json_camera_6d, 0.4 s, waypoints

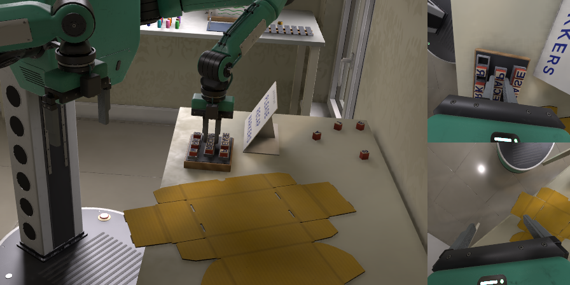R -250 -28 1055, -6 88 47, 58 -35 73, 110. L -7 -12 1545, -5 88 47, 100 8 -4, 19. Base. Camera 754, 6 -88 -47
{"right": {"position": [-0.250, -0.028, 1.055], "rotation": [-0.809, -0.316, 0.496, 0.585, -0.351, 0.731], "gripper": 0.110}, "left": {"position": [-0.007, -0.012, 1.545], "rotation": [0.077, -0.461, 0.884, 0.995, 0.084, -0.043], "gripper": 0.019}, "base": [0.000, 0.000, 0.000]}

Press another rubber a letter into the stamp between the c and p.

{"right": {"position": [-0.250, -0.029, 1.055], "rotation": [-0.809, -0.316, 0.495, 0.585, -0.351, 0.731], "gripper": 0.110}, "left": {"position": [-0.008, -0.016, 1.545], "rotation": [0.074, -0.467, 0.881, 0.996, 0.082, -0.041], "gripper": 0.000}, "base": [0.000, 0.000, 0.000]}
